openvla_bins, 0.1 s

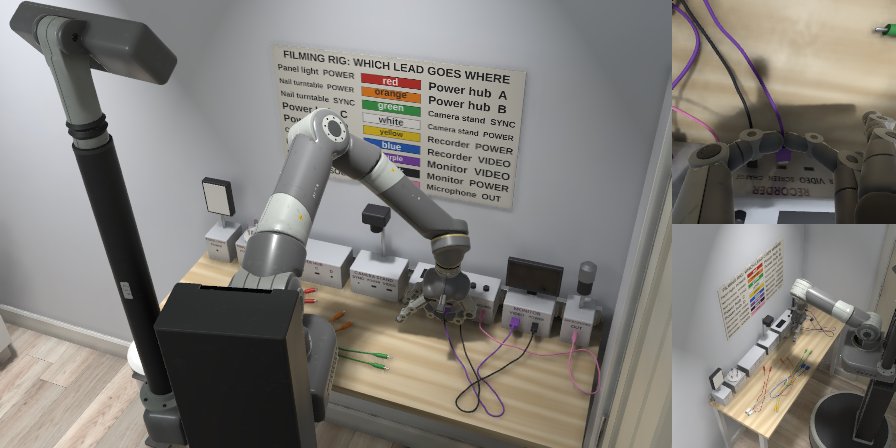R 274 239 1795, 6 75 66, -94 -17 28, 0, tips 0 -13 158, 30 107 170, 0 9 160, -30 109 168. Base. Camera 1312, -6 -81 -59

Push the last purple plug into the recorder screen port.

128 128 128 128 128 128 0 128 128 128 128 128 128 128 128 128 128 127 129 128 128 128
